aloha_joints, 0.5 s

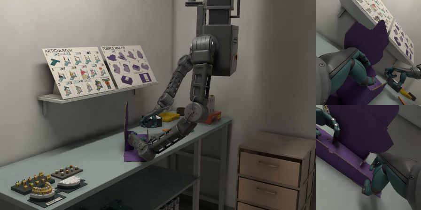R joints 64 35 -119 101 -1 -44 96, 448 -72 74, 9 5 -100, 90 42 10, 21, tips 17 22 106, 17 72 107, 6 44 74, -10 40 66. L joints -5 16 -12 59 -37 61 112, 422 143 83, 11 -99 -11, -95 -7 -31, 43, tips 18 -18 124, 21 -76 125, 4 -75 125, -12 -77 122. Torso joints 588. Base. Camera -300 1972 671, 31 -93 -20, -95 -32 0
[-0.082, 0.273, -0.207, 1.030, -0.654, 1.066, 1.962, 0.45, 0.018, -0.018, 0.124, 0.021, -0.076, 0.125, 0.004, -0.075, 0.125, -0.012, -0.077, 0.122, 1.114, 0.610, -2.075, 1.764, -0.019, -0.774, 1.678, 0.22, 0.017, 0.022, 0.106, 0.017, 0.072, 0.107, 0.006, 0.044, 0.074, -0.010, 0.040, 0.066, 0.588, 0.000, 0.000, 0.000]

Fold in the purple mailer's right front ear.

[-0.069, 0.258, -0.205, 0.976, -0.645, 1.101, 1.947, 0.49, 0.008, -0.014, 0.124, 0.021, -0.076, 0.125, 0.004, -0.076, 0.125, -0.014, -0.075, 0.121, 1.067, 0.588, -2.077, 1.681, -0.073, -0.731, 1.714, 0.14, 0.017, 0.027, 0.106, 0.017, 0.065, 0.108, 0.006, 0.044, 0.074, -0.010, 0.040, 0.066, 0.588, 0.000, 0.000, 0.000]
